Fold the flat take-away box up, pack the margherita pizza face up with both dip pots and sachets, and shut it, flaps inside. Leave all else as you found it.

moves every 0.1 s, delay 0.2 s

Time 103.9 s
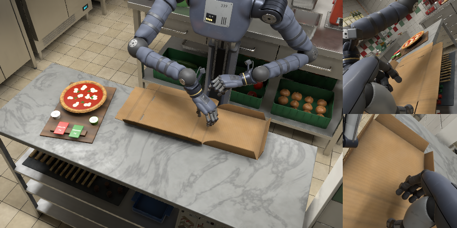C546 R542772509496600502585505447045t515517625i521577626m504577626r488577622l473579610e468726572 L554766546444583496583556508029t515484625i515423625m506456574r490460566l479461559e670742588

R450502520500498500500 L461520534499504509500e478513509
R455508518 L476536522500504508500e491506493
R462515514501499500500 L491549508500503506500e496504488
R477524508 L496538488e493506486
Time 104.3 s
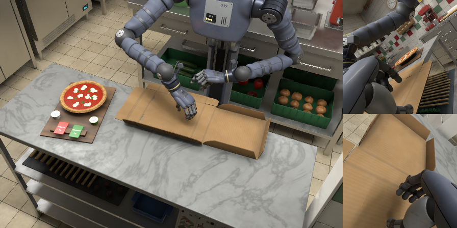C546 R520773518496600502586504450044t515517625i521576625m504577625r488577622l472579610e452724587 L536772562433575498575567502029t515484625i515423625m506456574r490460566l479461559e658751596

R492530503 L493514474e489508481
R499523500 L494490479
R497518501501500502500 L497476491
Ri500504502 L497473493500501496500t497498500e502500488
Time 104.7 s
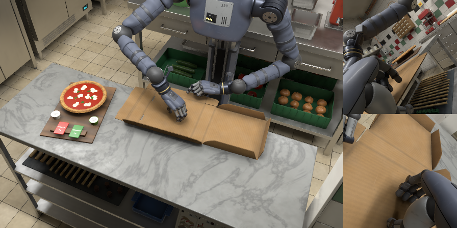C546 R512780521498600501587503450041t515517625i521573624m504573624r488577622l473579610e447724595 L533783557430572500572570501030t517485625i515423625m506456574r490460566l479461559e654754589

R497517501i500504502m500504502 L494474492500501491500
Ri500505502m500505502 L492476486500500488500t494495499
Ri500506502m500506502 L489479476499499487500t493493499
Ri500507502 L488484469499499488500t492492499
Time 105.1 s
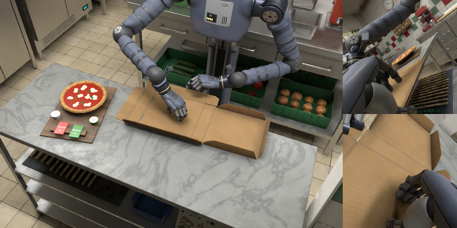C546 R512780521498600500587502450041t515517625i521573624m504573624r488577622l473579610e448725596 L532773556437577501578563500034t520489625i515423625m506456574r490460566l479461559e654754585

Ri500507502m500506502 L488491468500500491500t491492499
Ri500508502m500507502 L489498470500500494500t491492499
L491504473499500495500t490492499
Ri500509502m500507502 L493507477499500496500t489491499
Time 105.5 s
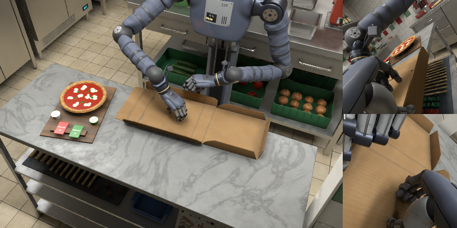C546 R512780521498600500587501450041t515518625i521573625m504574625r488577622l473579610e447725596 L528768546449586500586551501032t519486624i515423625m506456574r490460566l479461559e642759578

Ri500510502m500507502 L495505484t488492499
Lt489494499
Ri500510502m500507502 Lt490496499
Ri500511502 Lt490497499
